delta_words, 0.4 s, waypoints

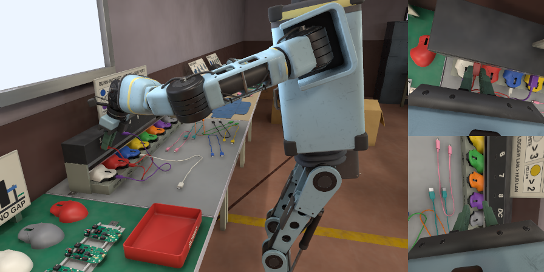R -88 345 1420, -73 66 -16, -67 -75 -4, 30. L -343 376 939, -41 91 10, 24 0 97, 16. Base. Camera 526, 0 35 94, 100 1 0

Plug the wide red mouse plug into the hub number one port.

R right 16 down 26 near 80 tipnear 13 cw 8 tipright 23 L left 2 tipaway 0 close 16 B500500500
